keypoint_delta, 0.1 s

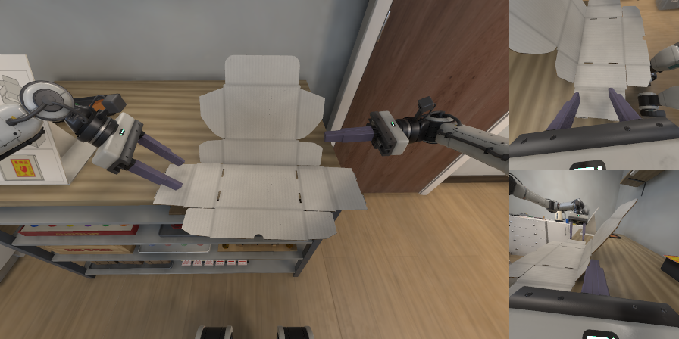R 203 346 423, -99 15 6, 6 0 100, 0. L -200 387 329, 57 82 9, 16 0 -99, 70. Base. Head 0 49. Camera 1241, 0 75 66, 100 0 0

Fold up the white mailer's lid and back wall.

R526503504500500507503500516 L502484500499501499498501499 B500500500 E501499
